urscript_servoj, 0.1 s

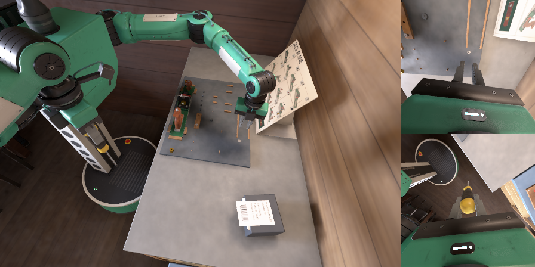R joints 117 60 -78 127 -56 108 5, 376 -257 334, 0 1 -100, 94 -35 -1, 28. L joints 97 14 -100 59 100 -87 -42, 741 84 131, -1 1 -100, 100 6 -1, 19. Torso joints 615. Base. Camera 694 -435 716, -15 57 -81, 95 31 4
servoj([2.0451, 1.0520, -1.3647, 2.2224, -0.9794, 1.8813, 0.0798]) # right
rq_move(189) # right
servoj([1.6992, 0.2453, -1.7480, 1.0379, 1.7470, -1.5197, -0.7311]) # left
rq_move(211) # left
set_torso([0.615])
set_base([0.000, 0.000, 0.0000])

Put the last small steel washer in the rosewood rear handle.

servoj([2.0466, 1.0514, -1.3637, 2.2221, -0.9772, 1.8818, 0.0809]) # right
rq_move(255) # right
servoj([1.6317, 0.2386, -1.7735, 1.0311, 1.7079, -1.4477, -0.6679]) # left
set_base([0.000, 0.000, 0.0002])
